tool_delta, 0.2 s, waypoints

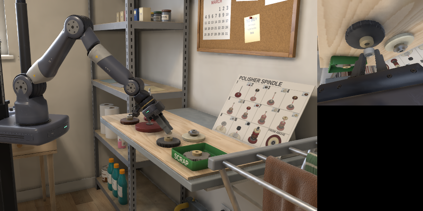R 41 362 1259, 63 76 -19, 29 0 96, 24. Base. Camera 1277, 0 21 98, 100 0 0

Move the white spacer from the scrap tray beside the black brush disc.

R503500502501500501491 B500500500
